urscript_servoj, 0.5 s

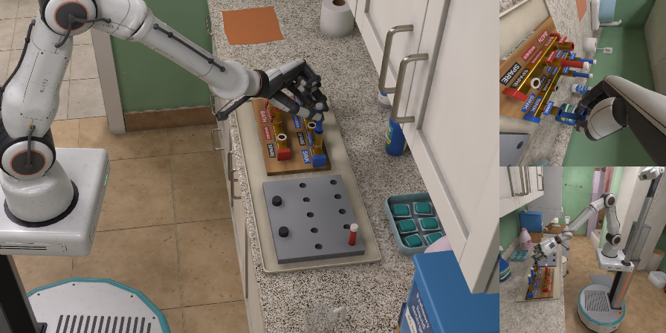R joints -21 18 117 -25 -23 -37, 710 262 173, 80 -15 -58, 18 98 -1, 7, tips 20 50 176, 33 80 178, 8 77 177, -14 61 79, -31 60 72. Torso joints 580. Camera 586 -1113 1352, -2 71 -71, 100 3 0
servoj([-0.3656, 0.3220, 2.0492, -0.4347, -0.4063, -0.6499])
rq_move(242)
set_thumb([0.020, 0.050, 0.176])
set_index([0.033, 0.080, 0.178])
set_middle([0.008, 0.077, 0.177])
set_ring([-0.014, 0.061, 0.079])
set_little([-0.031, 0.060, 0.072])
set_torso([0.580])

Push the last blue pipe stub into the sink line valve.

servoj([-0.3595, 0.3419, 2.0444, -0.4584, -0.4271, -0.5876])
rq_move(255)
set_thumb([0.023, 0.066, 0.172])
set_index([0.031, 0.071, 0.174])
set_middle([0.008, 0.071, 0.174])
set_ring([-0.014, 0.062, 0.079])
